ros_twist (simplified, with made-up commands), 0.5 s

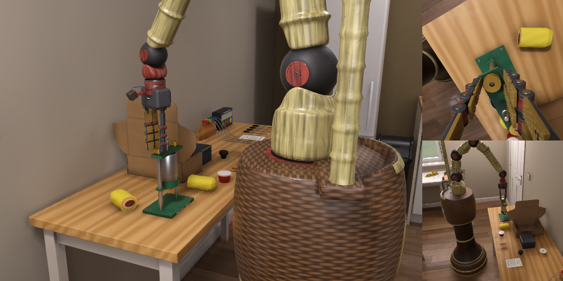R 472 -227 1094, 0 0 -100, 79 -62 0, 36. Base. Camera 83 918 1432, 18 -95 -26, -98 -19 -1

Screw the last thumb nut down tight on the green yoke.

twist: {linear: {x: -0.001, y: 0.000, z: -0.001}, angular: {x: 0.02, y: 0.01, z: 2.26}}
gripper: {position: 0.036}
cmd_vel: {linear: {x: 0.000, y: 0.000}, angular: {z: 0.000}}
